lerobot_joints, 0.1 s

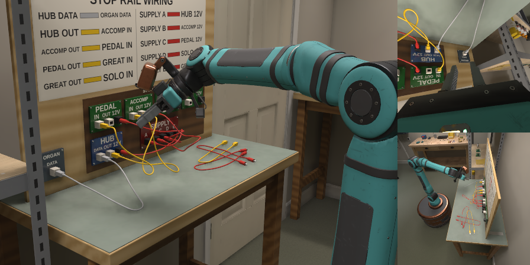R joints 29 -8 104 47 65 -75, 649 -155 1074, 63 41 -66, -55 84 0, 30. Base. Camera -80 788 1374, 49 -83 -27, -86 -51 1
{"j1.pos": 28.9, "j2.pos": -8.3, "j3.pos": 104.2, "j4.pos": 47.0, "j5.pos": 65.0, "j6.pos": -75.4, "grip.pos": 27, "forward.pos": 0.0, "left.pos": 0.0, "turn_left.pos": 0.0}

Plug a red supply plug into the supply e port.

{"j1.pos": 31.8, "j2.pos": -8.1, "j3.pos": 103.9, "j4.pos": 49.5, "j5.pos": 77.7, "j6.pos": -87.2, "grip.pos": 27, "forward.pos": -0.1, "left.pos": 0.0, "turn_left.pos": 0.0}
